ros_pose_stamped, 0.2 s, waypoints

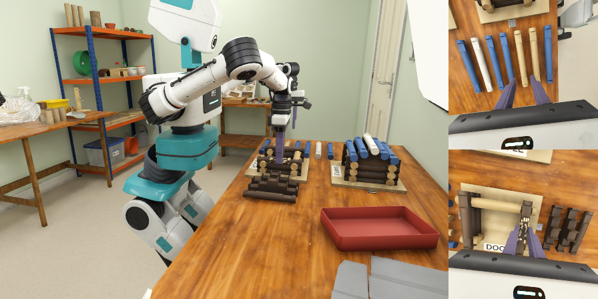R 397 -21 66, 0 0 -100, -3 -100 0, 23. L 397 354 107, 0 0 -100, -100 3 0, 40. Base. Camera 489 -1011 404, -28 92 -29, 96 28 -2
right_pose: {position: {x: 0.3973, y: -0.0210, z: 0.0660}, orientation: {x: -1.000, y: 0.015, z: 0.002, w: 0.001}}
right_gripper: {position: 0.0229}
left_pose: {position: {x: 0.3969, y: 0.3541, z: 0.1070}, orientation: {x: 0.696, y: -0.718, z: 0.001, w: 0.002}}
left_gripper: {position: 0.0398}
base: {forward: 0.0000, left: 0.0000, turn_left: 0.000}

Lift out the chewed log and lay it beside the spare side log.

right_pose: {position: {x: 0.4029, y: -0.0401, z: 0.0960}, orientation: {x: -1.000, y: 0.016, z: 0.000, w: 0.000}}
right_gripper: {position: 0.0183}
left_pose: {position: {x: 0.3967, y: 0.3534, z: 0.1059}, orientation: {x: 0.696, y: -0.718, z: 0.004, w: -0.002}}
base: {forward: 0.0005, left: -0.0001, turn_left: 0.000}
